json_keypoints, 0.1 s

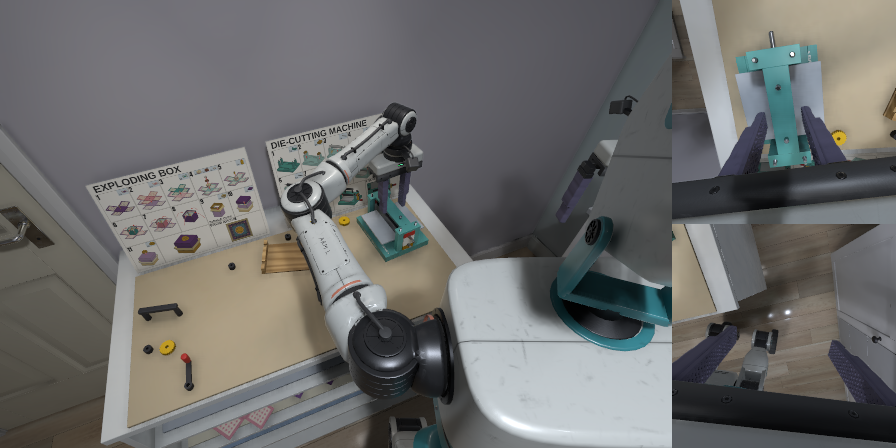R 380 -221 256, 0 0 -100, 2 -100 0, 128. L 557 176 125, -1 -1 -100, -45 89 0, 48. Base. Camera -136 272 784, 68 6 -73, 3 -100 -6
{"right": {"points": [380.4, -221.0, 376.3, 378.5, -146.7, 256.5, 381.4, -294.7, 256.1]}, "left": {"points": [557.6, 177.2, 244.9, 541.6, 206.7, 124.8, 572.4, 145.9, 125.0]}, "base": [0.0, 0.0, 0.000]}

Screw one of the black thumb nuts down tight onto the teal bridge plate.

{"right": {"points": [379.9, -220.9, 376.5, 378.1, -146.6, 256.7, 381.0, -294.5, 256.2]}, "left": {"points": [557.3, 209.1, 256.4, 541.6, 238.9, 136.3, 571.6, 177.7, 136.5]}}
